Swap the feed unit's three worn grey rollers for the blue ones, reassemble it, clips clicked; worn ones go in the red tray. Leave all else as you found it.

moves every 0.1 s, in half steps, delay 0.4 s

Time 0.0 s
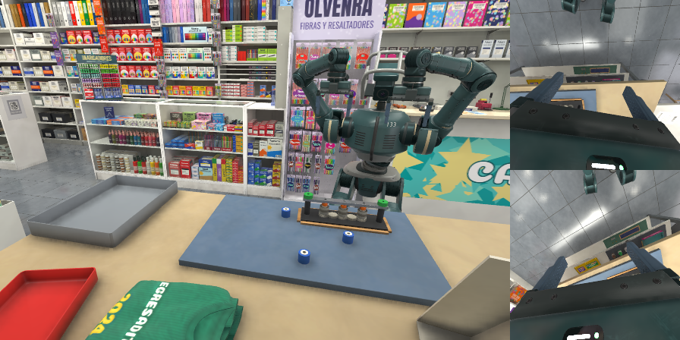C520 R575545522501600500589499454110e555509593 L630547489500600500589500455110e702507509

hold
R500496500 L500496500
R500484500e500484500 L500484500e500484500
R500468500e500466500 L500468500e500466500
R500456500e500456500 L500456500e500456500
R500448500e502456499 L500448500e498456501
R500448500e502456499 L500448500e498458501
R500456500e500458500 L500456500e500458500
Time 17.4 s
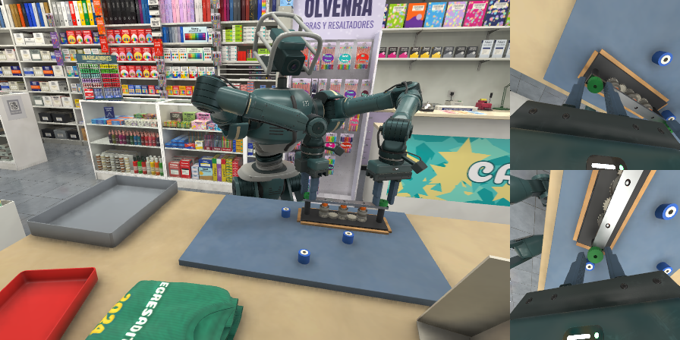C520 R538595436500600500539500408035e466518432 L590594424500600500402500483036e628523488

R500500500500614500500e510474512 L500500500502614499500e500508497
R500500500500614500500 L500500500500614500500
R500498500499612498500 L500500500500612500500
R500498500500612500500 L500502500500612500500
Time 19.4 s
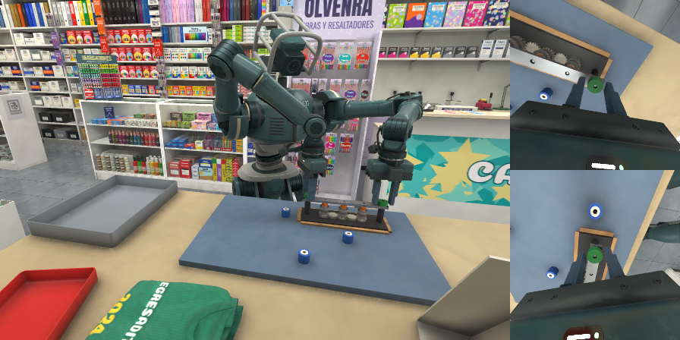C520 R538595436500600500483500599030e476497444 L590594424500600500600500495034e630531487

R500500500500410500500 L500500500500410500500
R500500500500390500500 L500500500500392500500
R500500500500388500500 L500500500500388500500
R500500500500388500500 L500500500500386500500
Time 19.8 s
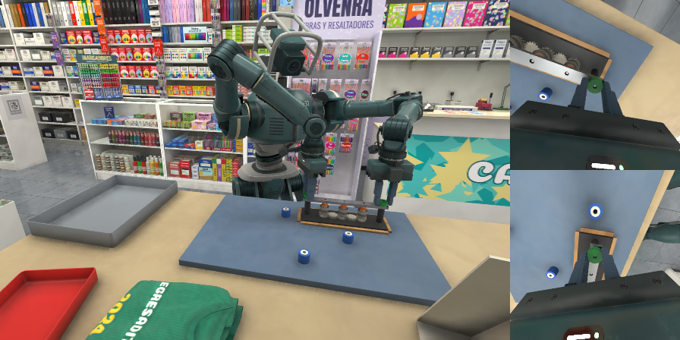C520 R538595436500600500481500598024e476497444 L590594424500600500600500497026e630531487

R500500500500388500500 L500500500499388498500
R500500500500388500500 L500500500499388498500e496488498
R500500500501388502500 L500500500500388500500
R500500500500386503500 L500500500500386500500
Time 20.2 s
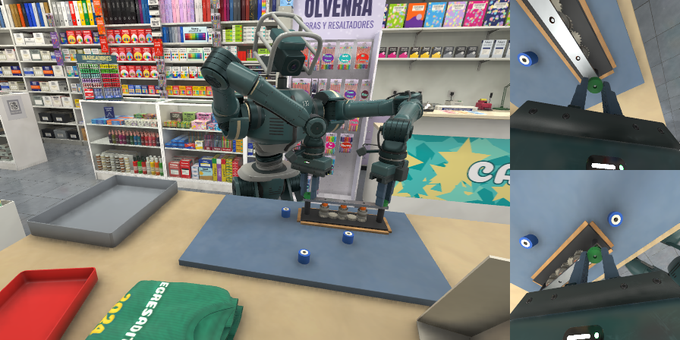C520 R538595436500600500419500559024e472503439 L590594424500600500575500566026e630531487

R500500500498386501500e494520492 L500500500499386498500e496484501
R500500500498388501500 L500500500499388498500
R500500500500388503500 L500500500500388500500
R500500500500386503500 L500500500500386500500
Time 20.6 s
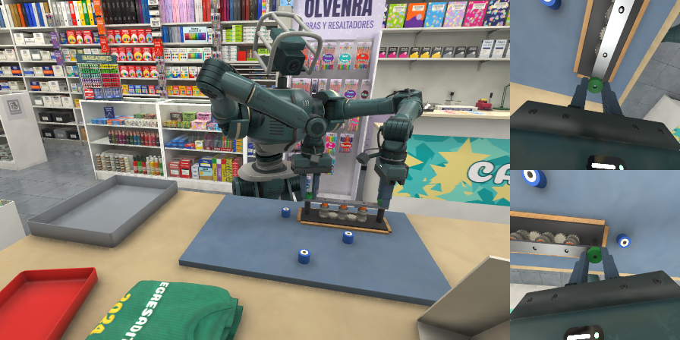C520 R538595436501600500402501479024e469509436 L590594424500600500501500600026e630529487

R500500500498386501500e496518493 L500500500499386498500
R500500500498386501500 L500500500499386498500
R500500500498388501500 L500500500499388498500e492480499
R500500500498388501500 L500500500499388498500
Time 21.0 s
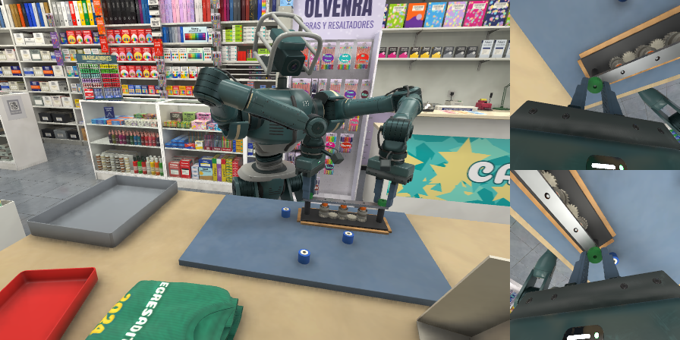C520 R538595436500600500451500413024e467514433 L590594424500600500426500567026e629526487

R500500500498386501500e497512497 L500500500500386497500
R500500500498386501500 L500500500502386499500
R500500500498388501500 L500500500502388499500
R500500500498388501500e499512496 L500500500500388497500
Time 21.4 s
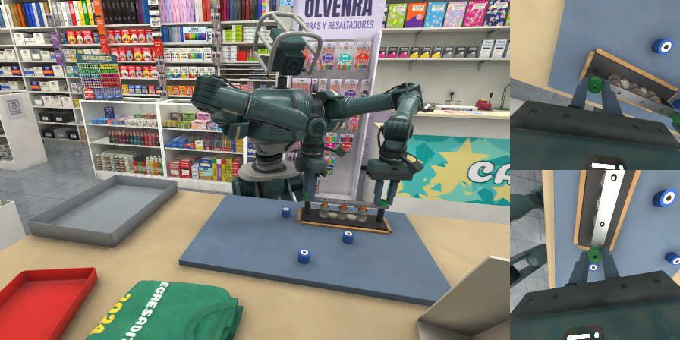C520 R538595436500600500533500405024e465519432 L590594424499600500401499489026e628523488

R500500500498386501500 L500500500500386497500
R502500499498386501500 L500500500500386500500e486476499
R502500499500386503500 L500500500500386500500
R502500499500388503500 L500500500500386500500
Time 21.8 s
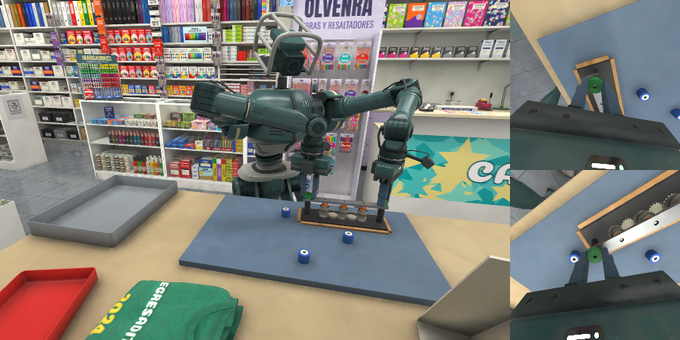C520 R538595436500600500592500462024e465522431 L590594424499600500442499418026e626520488

R502500499498396501500e502506499 L500498500500394500500
R502500499498434501500 L500500500500434500500
R502500499498476501500
hold
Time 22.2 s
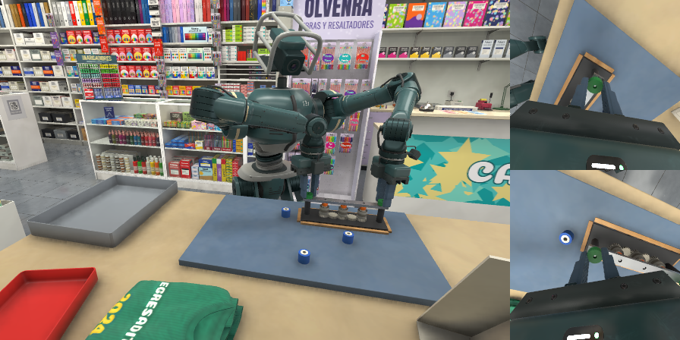C520 R538594436501600500590499544024e464526430 L590594424500600500523500403026e624515487

L500500500500500500500
R502500499498500501511 L500500500500500500510
hold
hold
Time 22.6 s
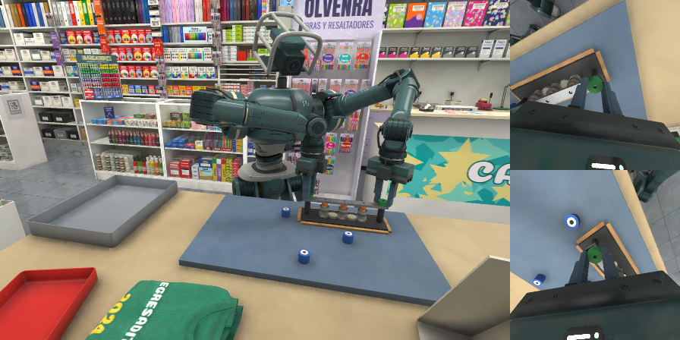C520 R538594436501600500558499582024e464527430 L590594424500600500567500426025e622513487

hold
R500500500500508500500 L500500500500508500500
R500500500500548500500 L500500500500546500500
R500500500500590500500 L503500500500588500500
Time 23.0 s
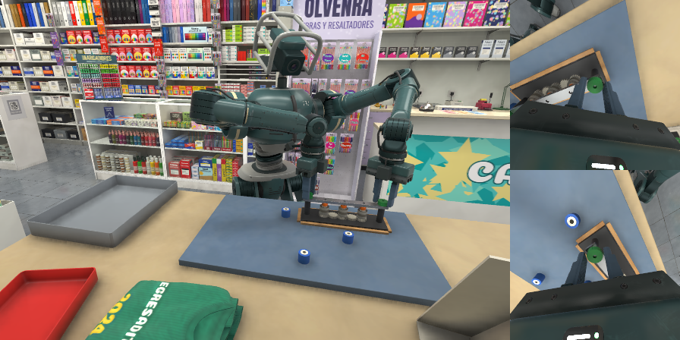C520 R538594436500600500557500582035e464527430 L590594424500600500567500426035e622513487

R500500500500608500500e501482504 L503500500500608500500
R500500500500612497500 L500500500500614500500
R500500500499614498500 L498500501500614500500
R498500501500614500500 L497500500500614500500e507514499
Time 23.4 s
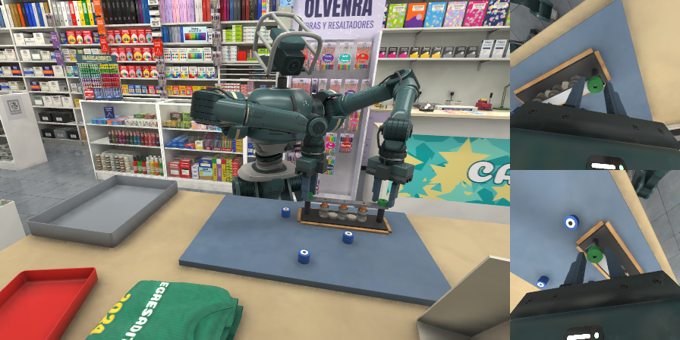C520 R538595436500600500568500573035e464526430 L589594424500600500556500417035e622514487

R500500500500614500500 L500500500500612500500
R500500500500612497500e502482506 L500500500500612500500
R500500500500612497500 L502502499500614500500
R500498500500612500500 L500500500500612500500
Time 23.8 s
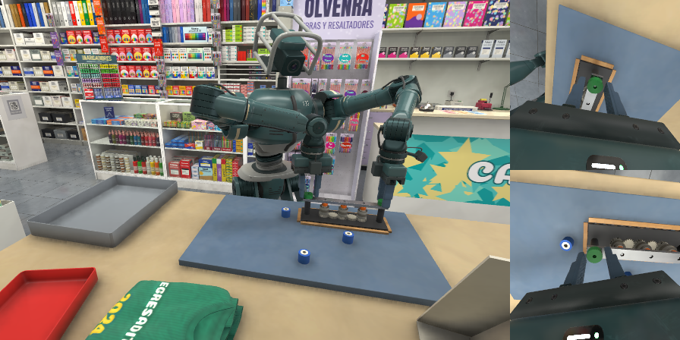C520 R538594436500600500600500510035e465523431 L590594424500600500487500401035e626518488

R500500500500612500500 L500500500500612500500
R500500500500612500500e505478506 L500500500500614500500e502508499
R498500501500614500500 L500500500500612500500
R500500500499614498500 L499498498500612500500
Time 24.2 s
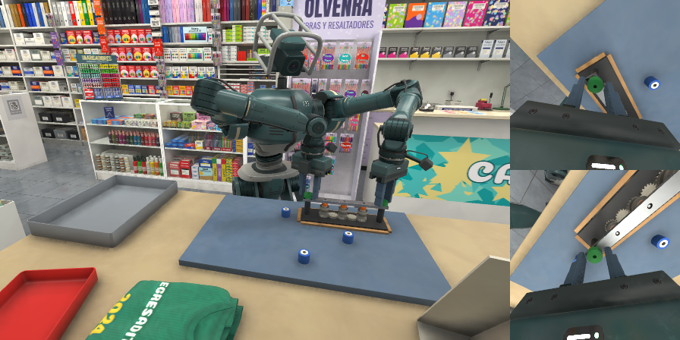C520 R538594436500600500565500424035e465520432 L590594424500600500412500453035e627522488

R500500500499612498500 L500500500500614500500
R500500500500612500500e508476509 L500502500500614500500
R500500500500612500500 L500502500500612500500
R500500500499614498500 L500500500500612500500
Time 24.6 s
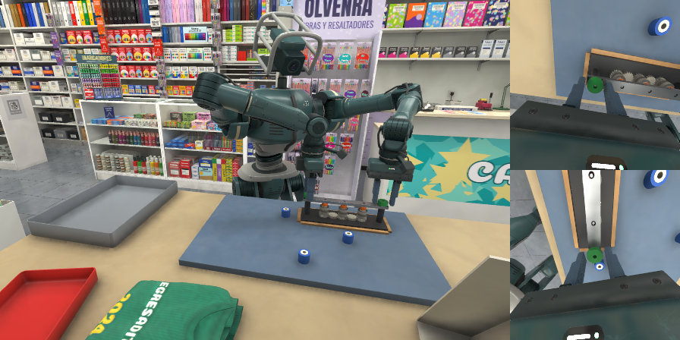C520 R538594436500600500487500401035e467516433 L590594424500600500406500535035e628524488

R500500500499614498500e510474512 L500500500502612499500e500506500
R500500500500614500500 L500500500502614499500
R500498500500612500500 L500500500501614502500
R500500500502612499500e514470517 L500500500501612502500
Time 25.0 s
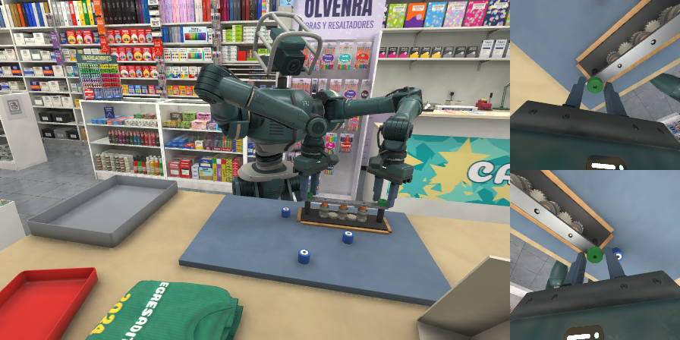C520 R538594436500600500417500444035e468511435 L590594424500600499464500593035e629528488

R500500500500612500500 L500500500500612500500
R500500500500612500500 L498500501500614500500
R500500500500612500500 L498500501500614500500e501502502
R500500500500606500500 L500500500500604500500
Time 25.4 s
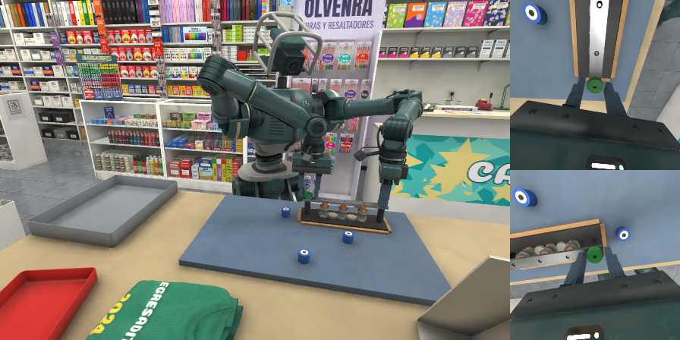C520 R538594436500600500403500525035e470506437 L590594424500600500546500589035e630530487

R500498500499566498500 L502498499500564500500
R500498500500524500500 L502500499500524500500
hold
hold
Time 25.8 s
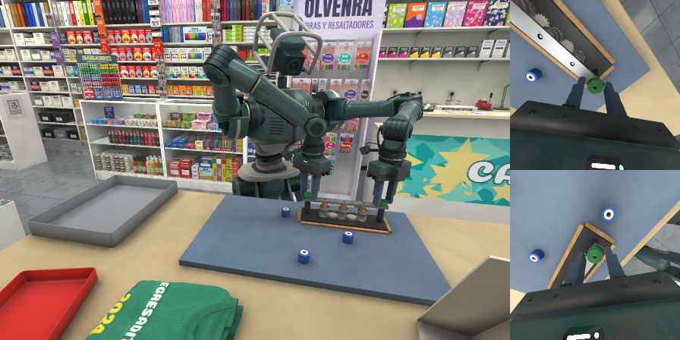C520 R538595436500600500455500589035e474500442 L590594424500600500597500524035e630532487

R500500500500498500465 L500500500500498500464
hold
hold
hold
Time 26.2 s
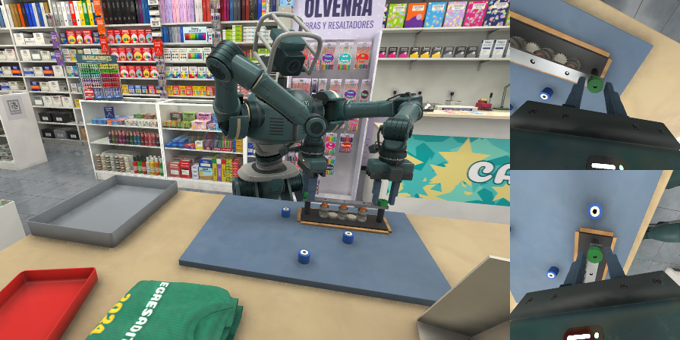C520 R538594436500600500483500599035e476497443 L590594424500600500600500495035e631532487

hold
hold
R500500500500492500500 L498500501500494500500
R500500500500454500500 L498500501500454500500
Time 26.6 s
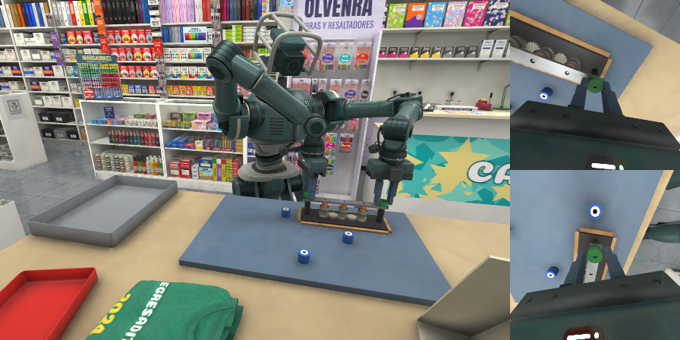C520 R538594436500600500482500598035e476497443 L590594424500600500600500496026e631532487

R500500500500412500500 L500500500500410500500
R500500500500390500500 L500500500500390500500
R500500500500386500500 L500500500500388500500
R500500500500388500500 L498500501500388500500e496488498
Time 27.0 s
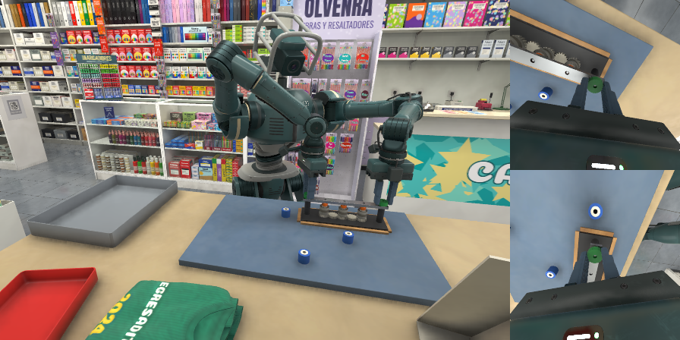C520 R538594436500600500480500598024e476498443 L590594424500600500600500497025e631532487

R500500500500388500500 L498500501500386500500
R500500500500386500500 L498500501500386500500
R500500500500386500500e491522489 L500500500500388500500
R500500500500388500500 L500500500500386500500e494484500
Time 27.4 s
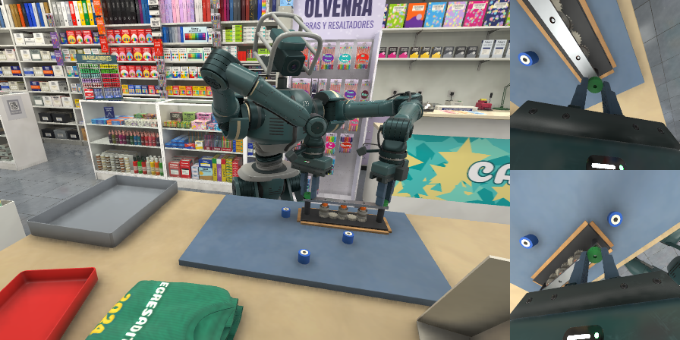C520 R538594436500600500419500559024e472504439 L590594424500600500576500565026e630531487

R500500500500388500500 L500500500500386500500
R500500500501386502500 L500500500500386500500
R500500500500386503500 L500500500499388498500
R500500500500388500500e496516493 L500500500499388498500
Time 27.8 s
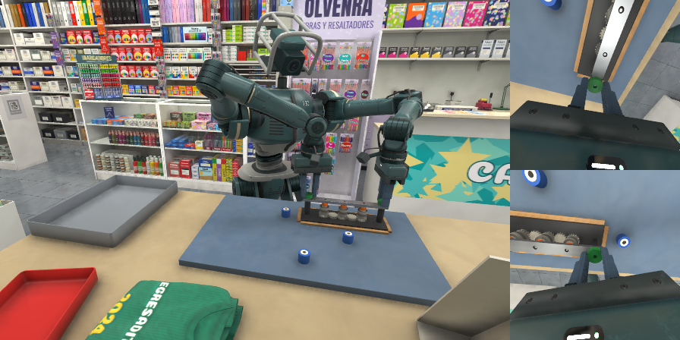C520 R538594436500600500401500489024e469509436 L590594424500600500512500599026e630529487

R500500500500388500500 L500500500500388500500
R500500500498386501500 L500500500500386500500
R500500500498386501500 L500500500499386498500e492482499
R500500500498388501500 L500500500499386498500
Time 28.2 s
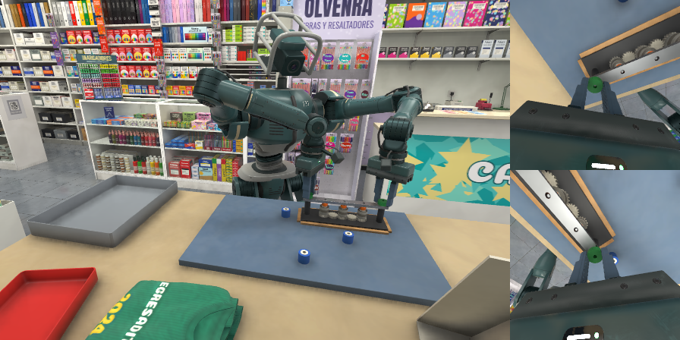C520 R538594436500600500451500413024e467515433 L590594424500600500426500567026e629526488

R500500500498388501500 L500500500500386500500
R500500500498388501500e500512497 L500500500502388499500
R500500500498386501500 L500500500502388499500
R500500500498386501500 L500500500500388500500e489480499
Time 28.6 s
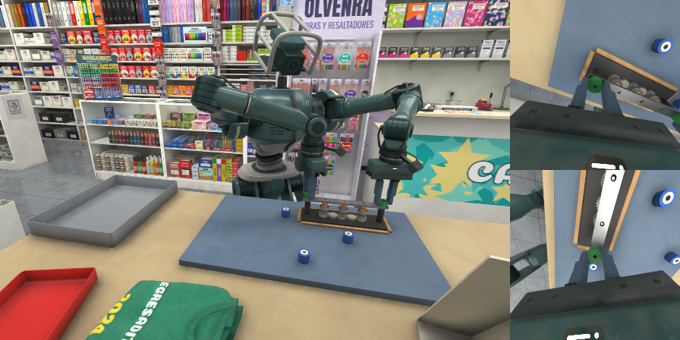C520 R538594436501600500533500406024e465519432 L590594424500600500401500489025e628523488

R500500500498386501500 L500500500500386500500
R500500500498386501500e500510497 L500500500502386499500
R502500499500388503500 L500500500502386499500
R502500499500388503500 L501500502500386500500
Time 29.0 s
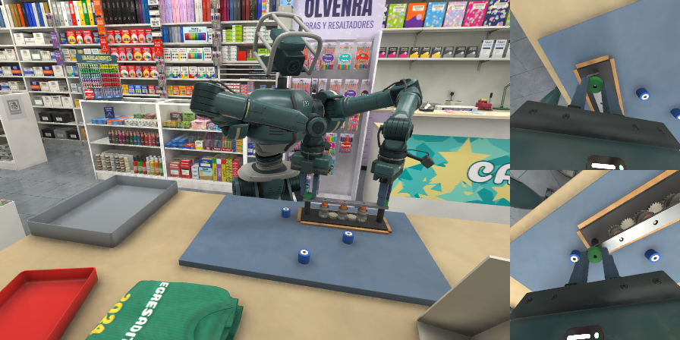C520 R538594436500600500592500462024e464522431 L590594424500600500442500418025e626520488

R502500499498394501500 L503500500500394500500
R502500499498434501500e502502499 L501500502502434499500
R502500499498476501500
L501500502500496500500
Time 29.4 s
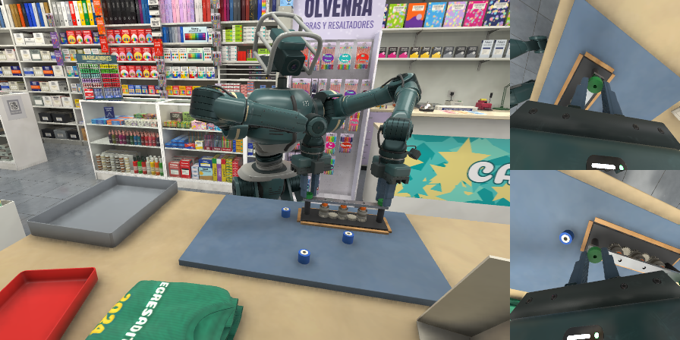C520 R538594436500600500590499544024e464525430 L590594424500600500523500403025e624516488

hold
hold
R502500499498502501511 L500500500500502500510
hold
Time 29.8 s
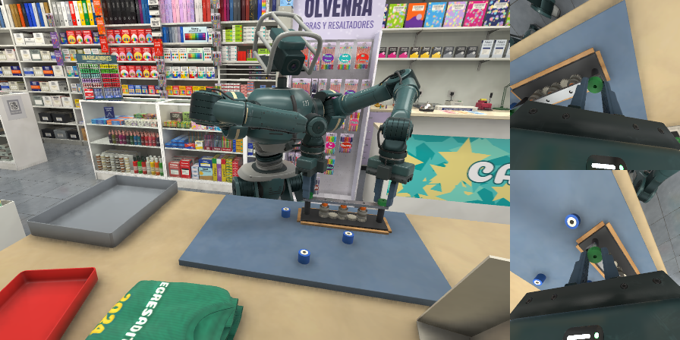C520 R538594436500600500557499582024e464527430 L590594424500600500567500426025e622513487

hold
hold
R498500501500508500500 L500500500500508500500
R498500501500546500500 L502500499500546500500
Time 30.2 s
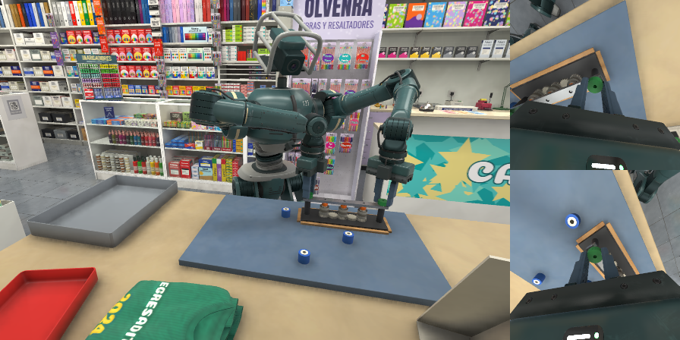C520 R538594436500600500557500582028e464527430 L590594424500600500567500426028e622513488

R500500500500590500500 L500500500500588500500
R502500499500610500500e503486503 L500500500500608500500
R500500500500612497500 L500500500500614500500
R500500500499612498500 L500500500500614500500
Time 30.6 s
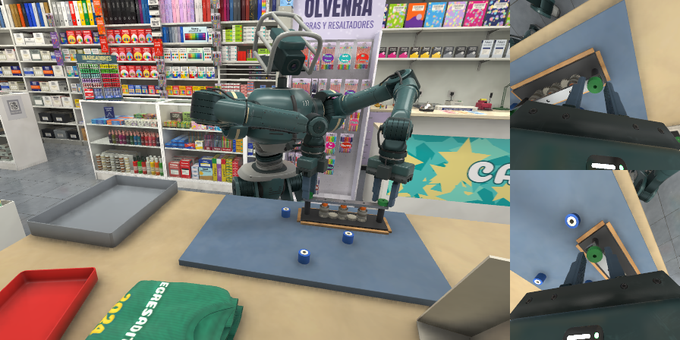C520 R538594436500600500559500581035e464527430 L590594424500600500566500424035e622513488

R500500500500612500500e504482505 L500502500502612499500e504512499
R500500500500612500500 L500502500500612500500
R498500501499614498500 L500500500500612500500
R500500500499614498500e502482506 L500500500500614500500
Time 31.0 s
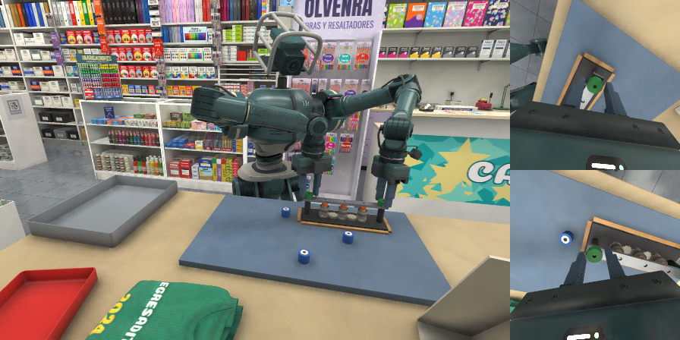C520 R539594436500600500595500530035e464525430 L590593424500600500508500400035e625518488

R500500500500612497500 L500500500500614500500
R500500500502612499500 L500500500500614500500
R500500500500612500500e505480506 L499500498500612500500
R500500500500614500500 L500500500501612502500
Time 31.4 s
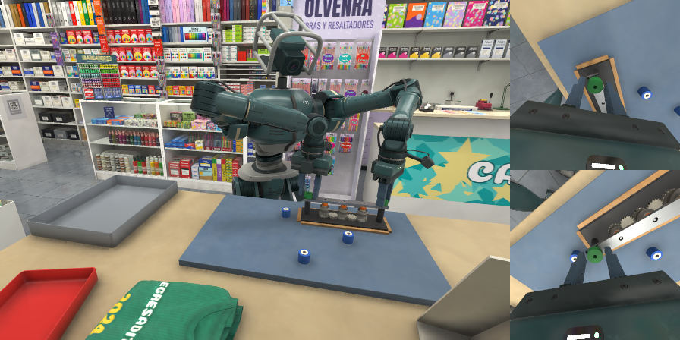C520 R538594436500600500580500440035e465521431 L590594424500600500424500435035e627521488

R501500502499614498500 L500500500500612500500e503506500
R500500500500612500500 L498500501500612500500
R500500500500612500500e508476509 L498500501500614500500
R500500500500614500500 L500502500500614500500
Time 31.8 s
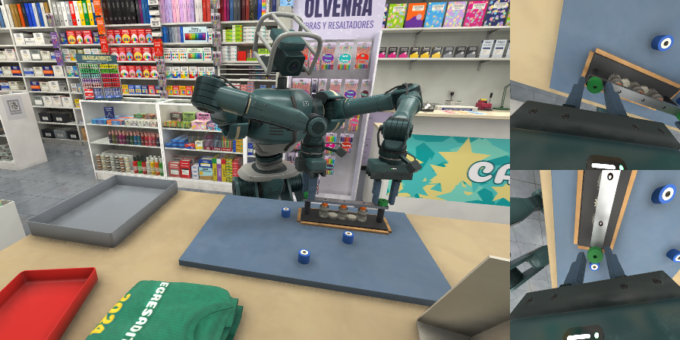C520 R538594436500600500508500400035e466517432 L590594424500600500401500514035e628525487

R500498500499614498500 L500500500500612500500
R500500500499612498500 L500500500500612500500
R500500500500612500500e512472514 L500500500500614500500
R500500500500612500500 L500500500503614500500
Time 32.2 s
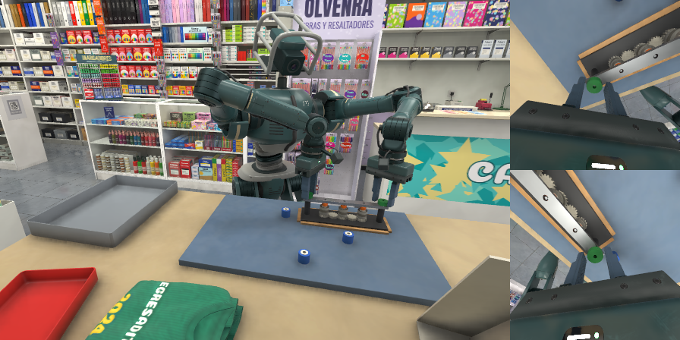C520 R538594436500600500439500421035e467513434 L590593424500600500437500577035e629527488

R500500500500614500500 L502500499502612499500e499504498
R500500500500612500500 L500500500500612500500
R500500500500612500500 L498500501500614500500
R500500500500612500500e519466523 L500500500500612500500
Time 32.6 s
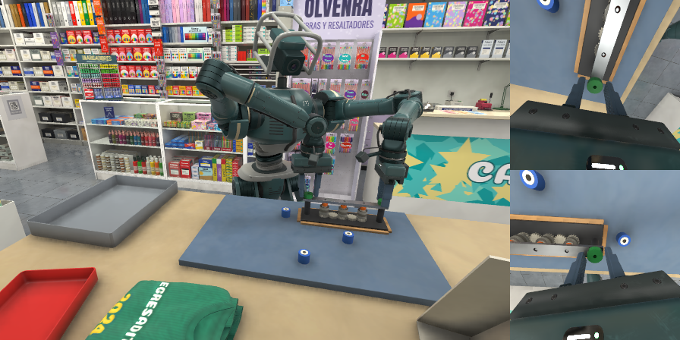C520 R538594436500600500400500504035e469508436 L590594424500600499526501596035e630530488

R500500500500606500500 L500500500501604502500
R500498500500566500500 L500500500500566500500
R500500500500524500500 L502500499500524500500
hold
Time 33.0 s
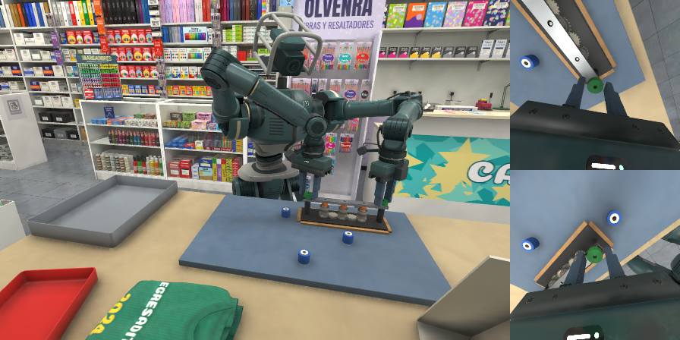C520 R538594436500600500437500578035e473502440 L590594424500600500590500544035e630532487

hold
R500500500500498500465 L498500501500500500464
hold
L500500500
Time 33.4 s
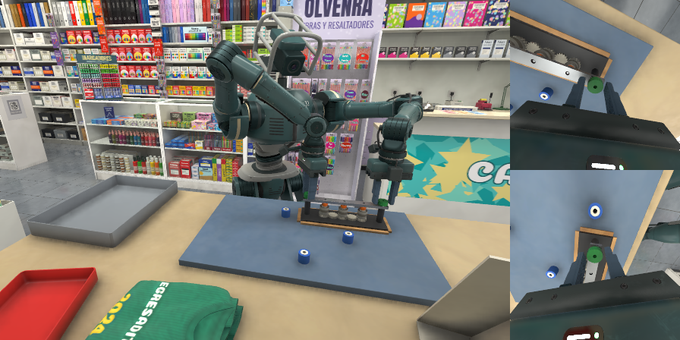C520 R538594436500600500483500599035e476498443 L590594424500600500600500495035e631533487

hold
R500500500500492500500 L500500500500492500500
R500500500500452500500 L500500500500452500500e498488501
R500500500500410500500 L500500500500410500500
